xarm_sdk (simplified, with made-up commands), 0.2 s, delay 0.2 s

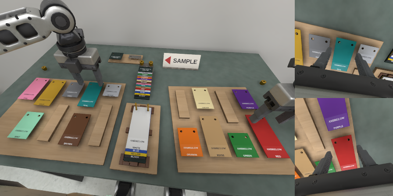R 331 -315 52, 0 0 -100, 9 -100 0, 66. L 421 247 52, 0 0 -100, 1 -100 0, 63. Base. Head 6 52. Camera 115 8 374, 62 7 -78, 11 -99 0
right.set_servo_cartesian([331.2, -315.4, 51.7, 180.0, -0.2, 5.0])
right.set_gripper_position(512)
left.set_servo_cartesian([421.0, 246.8, 52.3, 179.8, -0.1, 0.7])
left.set_gripper_position(489)
base.move(0.0, 0.0, 0.0)
head.move(6.2, 51.6)

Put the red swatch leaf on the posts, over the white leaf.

right.set_servo_cartesian([332.0, -314.8, 30.0, 179.9, -0.2, 4.9])
left.set_servo_cartesian([421.0, 246.7, 52.2, 179.8, -0.1, 0.7])
